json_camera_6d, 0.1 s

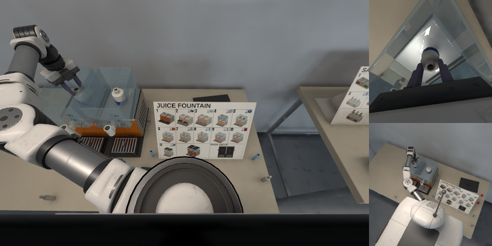R -481 -150 655, 0 53 85, 51 -73 46, 37. Base. Head 0 58. Camera 726, 0 -53 -85
{"arm": {"position": [-0.481, -0.150, 0.655], "rotation": [-0.861, -0.431, 0.269, 0.508, -0.729, 0.459], "gripper": 0.037}, "base": [0.000, 0.000, 0.000], "head": [0.000, 1.011]}

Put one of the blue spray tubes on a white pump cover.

{"arm": {"position": [-0.481, -0.153, 0.649], "rotation": [-0.861, -0.430, 0.270, 0.508, -0.729, 0.459], "gripper": 0.037}, "base": [0.000, 0.000, 0.000], "head": [0.000, 1.010]}
